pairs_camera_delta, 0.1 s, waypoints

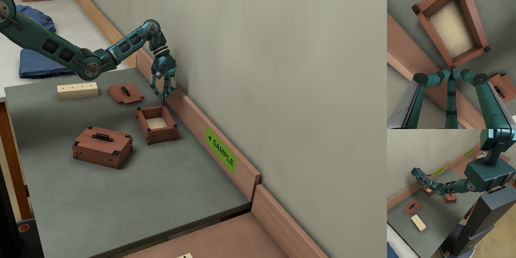R -113 -136 1506, -5 83 56, -77 -38 50, 9, tips 0 -13 152, 11 6 151, -11 7 151. Base. Camera 860, 7 -82 -56

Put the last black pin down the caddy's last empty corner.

rotation rx=-0.1 ry=-0.1 rz=+0.1 grip=+7 thumb thumb_x=+0 thumb_y=-4 thumb_z=+0 index index_x=+3 index_y=+2 index_z=+0 middle middle_x=-3 middle_y=+2 middle_z=+0 | base forward=+0 left=+0 turn_left=+0.0
